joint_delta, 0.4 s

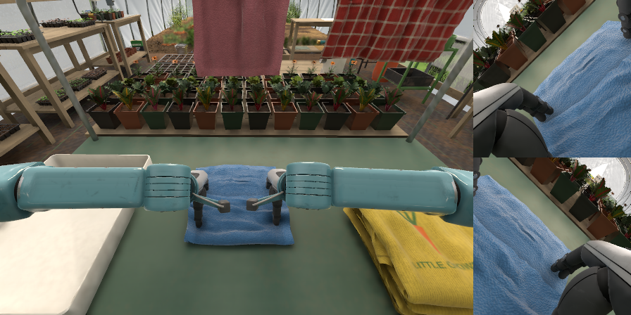R joints 91 34 -90 119 37 -86 87, 534 -96 22, 5 0 -100, 100 0 5, 95, tips 15 -7 124, 21 102 125, 4 102 125. L joints 94 33 -93 119 39 -85 90, 529 90 22, 5 0 -100, -100 0 -5, 95, tips 15 8 124, 21 -102 126, 4 -102 126. Torso joints 186. Base. Head 0 40. Camera 207 0 447, 77 0 -64, 0 -100 0

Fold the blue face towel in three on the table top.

R500497502485503508491499t500502500i500500500m500500500 L500498502484502510490498t500498501i500500500m500500500
